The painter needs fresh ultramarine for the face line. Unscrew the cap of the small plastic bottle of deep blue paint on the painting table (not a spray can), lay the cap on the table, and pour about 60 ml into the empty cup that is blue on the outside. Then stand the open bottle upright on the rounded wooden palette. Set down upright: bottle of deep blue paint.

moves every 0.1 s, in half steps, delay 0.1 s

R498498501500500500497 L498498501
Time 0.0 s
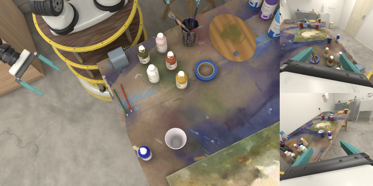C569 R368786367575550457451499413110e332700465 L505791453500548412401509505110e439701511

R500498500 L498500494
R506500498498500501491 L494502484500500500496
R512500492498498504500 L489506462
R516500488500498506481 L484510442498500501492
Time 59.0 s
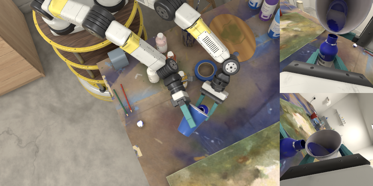C569 R513824325539516409480405475078e421761418 L519854344454563438420501560053e491774442

R497496503
hold
hold
R496500501502500499500
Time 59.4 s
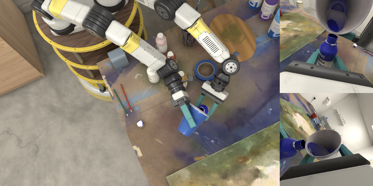C569 R513824325540516409480405475078e421761418 L519854344454563438420501560053e491774442

R496500501505500496500
R496502501506500495500
R497502500505500496500
R497502500505500496500
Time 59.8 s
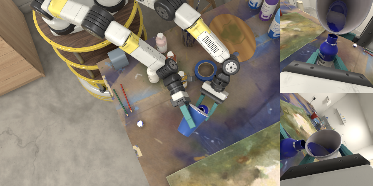C569 R512825325540517410478407472078e421760418 L519854344454563438420501560053e491774442

hold
R496498501502500499500
hold
hold
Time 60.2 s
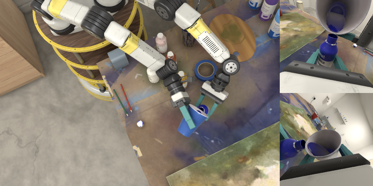C569 R512825325540519410476407470078e420760417 L519854344454563438420501560053e491774442

R496500501505500496500
R496504501508500493500
R497506500511500491500e491508484
R497506500512500490500
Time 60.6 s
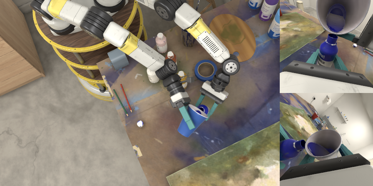C569 R512826325541521411474410467078e420760417 L519854344454563438420501560053e491774442

R494506500511500491500
R496506501509500492500
R497504500506500495500
R497500500503500497500
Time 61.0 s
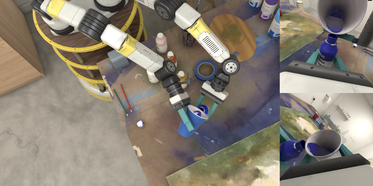C569 R512828324542525413468414460078e418760414 L519854344454563438420501560053e491774442

R497498503
R497494503498500501500
R497492503495500504500
R497492503493500504500
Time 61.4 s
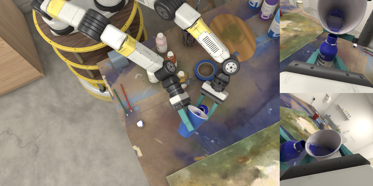C569 R512828324542525413468414460078e417760414 L519854344454563438420501560053e491774442

R497492503493500504500
R497492500494500505500
R497490500494500505500
R497492503494500505500
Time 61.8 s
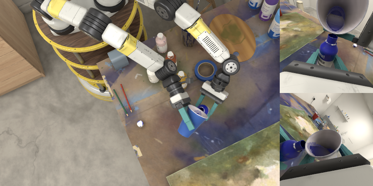C569 R512827324541523412471412463078e419760415 L519854344454563438420501560053e491774442

R497492503494500505500
R497494503494500505500
R497494503494500502500
R498494501494500502500
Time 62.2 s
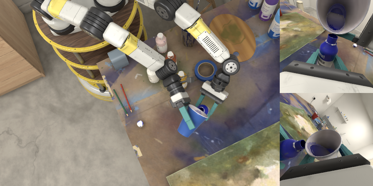C569 R512826324540520411475409468078e419760416 L519854344454563438420501560053e491774442

R498494501495500504500
R497494503497500503500
R496494501497500503500
R496494501497500503500
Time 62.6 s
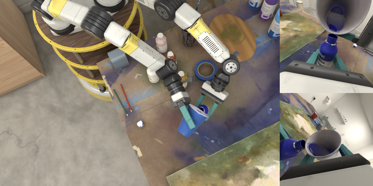C569 R512825325540518410476407471078e420760417 L519854344454563438420501560053e491774442

R497494503497500503500
hold
R498496501497500500500
R498496501496500501500
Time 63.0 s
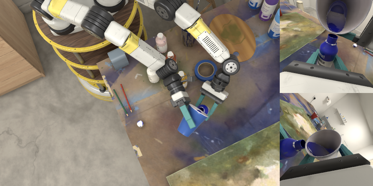C569 R512824325540518410478407472078e421760417 L519854344454563438420501560053e491774442

R497496503497500503500
R497494503
R497496503498500501500
R498496501
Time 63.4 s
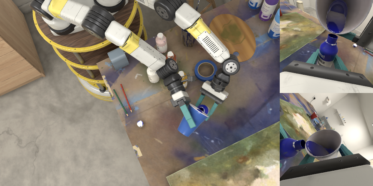C569 R512824325540516410479406474078e421761418 L519854344454563438420501560053e491774442

hold
hold
R496498501
hold
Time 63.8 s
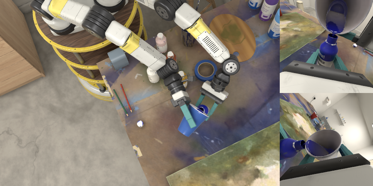C569 R513824325540516410480406474078e421761418 L519854344454563438420501560053e491774442

hold
hold
R497496503498500501500
hold
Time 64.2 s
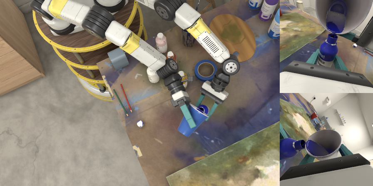C569 R513824325540516410480405474078e421761418 L519854344454563438420501560053e491774442

hold
hold
R496500501503500497500
R496502501506500495500
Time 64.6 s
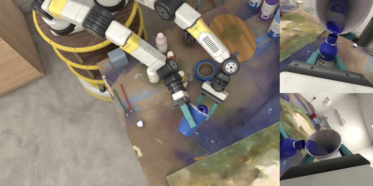C569 R513824325539516410480405475078e421761418 L519854344454563438420501560053e491774442

R496504498508500493500
R496504498508500493500
R496504501508500493500
R496502501506500495500
